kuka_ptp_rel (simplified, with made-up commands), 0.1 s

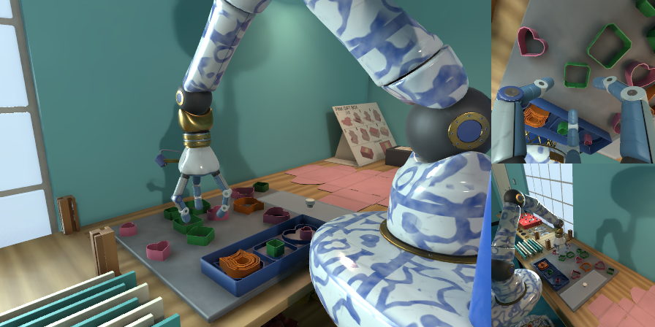R joints -44 36 -28 106 24 45 83, 478 174 89, -1 0 -100, 17 -99 0, 69, tips 0 -42 147, 37 22 146, -37 21 146. Torso joints 515. Base. Camera -122 499 354, 78 -59 -23, -61 -79 -3

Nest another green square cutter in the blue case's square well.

PTP_REL {A1 2.34, A2 3.91, A3 -0.20, A4 -7.09, A5 0.69, A6 3.54, A7 1.94}
GRIP(68.9)
